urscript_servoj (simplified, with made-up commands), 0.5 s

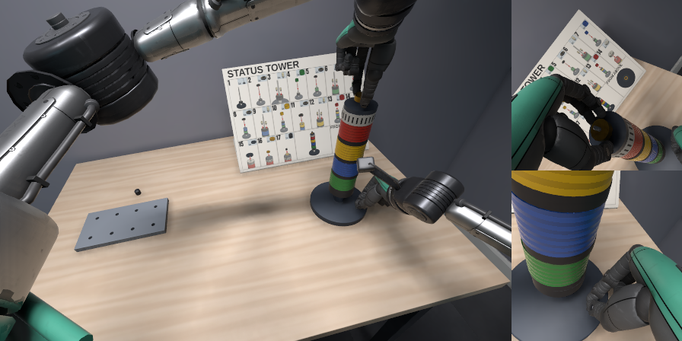R joints 67 32 -74 94 34 -55 79, 592 -5 791, 4 39 -92, 100 -7 1, 0, tips 13 42 123, 17 49 125, 6 45 63, -10 43 56, -22 42 51. L joints 111 24 -82 87 64 -93 73, 597 43 1060, 1 -1 -100, -98 -21 -1, 29, tips 15 -25 124, 23 -69 125, 6 -69 125, -10 -41 60, -21 -39 55. Torso joints 201. Base. Head 25 33. Camera 155 37 1255, 66 35 -67, 41 -91 -7
right: servoj([1.1768, 0.5586, -1.2904, 1.6370, 0.5974, -0.9647, 1.3757])
right: rq_move(255)
right: set_thumb([0.013, 0.042, 0.123])
right: set_index([0.017, 0.049, 0.125])
right: set_middle([0.006, 0.045, 0.063])
right: set_ring([-0.010, 0.043, 0.056])
right: set_little([-0.022, 0.042, 0.051])
left: servoj([1.9427, 0.4202, -1.4258, 1.5236, 1.1104, -1.6160, 1.2661])
left: rq_move(178)
left: set_thumb([0.015, -0.025, 0.124])
left: set_index([0.023, -0.069, 0.125])
left: set_middle([0.006, -0.069, 0.125])
left: set_ring([-0.010, -0.041, 0.060])
left: set_little([-0.021, -0.039, 0.055])
set_torso([0.201])
set_base([0.000, 0.000, 0.0000])
set_head([0.4301, 0.5718])

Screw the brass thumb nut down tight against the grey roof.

right: servoj([1.1640, 0.5504, -1.3013, 1.6085, 0.5877, -0.9491, 1.3736])
right: set_thumb([0.018, 0.063, 0.114])
right: set_index([0.022, 0.028, 0.114])
right: set_little([-0.021, 0.042, 0.051])
left: servoj([2.0040, 0.2570, -1.5143, 1.3416, 1.1202, -1.8247, 1.6209])
left: rq_move(202)
left: set_thumb([0.015, -0.028, 0.124])
left: set_index([0.023, -0.065, 0.125])
left: set_middle([0.006, -0.062, 0.125])
left: set_ring([-0.010, -0.040, 0.066])
left: set_little([-0.021, -0.039, 0.059])
